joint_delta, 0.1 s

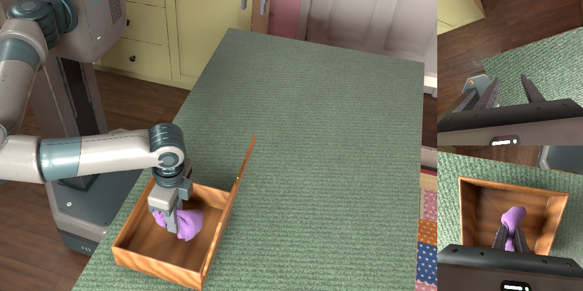R joints 85 70 -86 100 -92 90 -151, 556 -490 52, 0 0 -100, -3 100 0, 16. L joints 95 68 -83 124 98 -98 -40, 473 360 143, 0 0 -100, 99 -12 0, 60. Torso joints 613. Base. Camera 868 -1028 945, -25 65 -72, 94 35 0

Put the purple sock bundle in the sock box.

R479500484499485463499493 B500500500
